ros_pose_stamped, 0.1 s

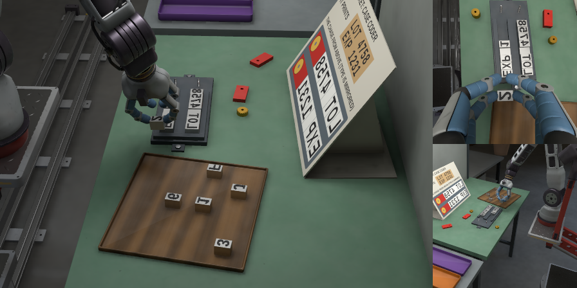R 669 8 94, 11 41 -91, 99 -6 9, 6, tips 18 -12 143, 18 9 142, -18 21 146, -18 -21 146. Camera 857 -1201 927, -4 80 -60, 100 5 -1
pose: {position: {x: 0.6687, y: 0.0083, z: 0.0938}, orientation: {x: -0.705, y: -0.675, z: -0.185, w: 0.113}}
gripper: {position: 0.0056}
thumb: {thumb_x: 0.0184, thumb_y: -0.0123, thumb_z: 0.1433}
index: {index_x: 0.0184, index_y: 0.0093, index_z: 0.1424}
middle: {middle_x: -0.0184, middle_y: 0.0208, middle_z: 0.1458}
ring: {ring_x: -0.0184, ring_y: -0.0205, ring_z: 0.1458}

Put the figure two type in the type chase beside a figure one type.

pose: {position: {x: 0.6726, y: 0.0628, z: 0.0940}, orientation: {x: -0.693, y: -0.685, z: -0.195, w: 0.108}}
gripper: {position: 0.0053}
thumb: {thumb_x: 0.0184, thumb_y: -0.0121, thumb_z: 0.1433}
index: {index_x: 0.0184, index_y: 0.0086, index_z: 0.1421}
middle: {middle_x: -0.0184, middle_y: 0.0101, middle_z: 0.1425}
ring: {ring_x: -0.0184, ring_y: -0.0088, ring_z: 0.1421}
